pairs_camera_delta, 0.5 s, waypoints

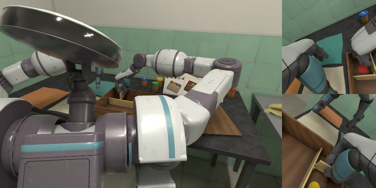R -119 -10 1102, -5 88 47, -95 -18 25, 0, tips 22 48 152, 31 67 154, 6 67 154. L -254 -77 1046, -3 90 43, 9 43 -90, 119, tips 22 14 152, 30 -130 154, 6 -130 154. Base. Camera 1334, 3 -90 -43

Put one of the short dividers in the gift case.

R: position x=-1 y=+20 z=+10 thumb thumb_x=+4 thumb_y=+32 thumb_z=-15 index index_x=-2 index_y=-23 index_z=-11 middle middle_x=+1 middle_y=-14 middle_z=-8
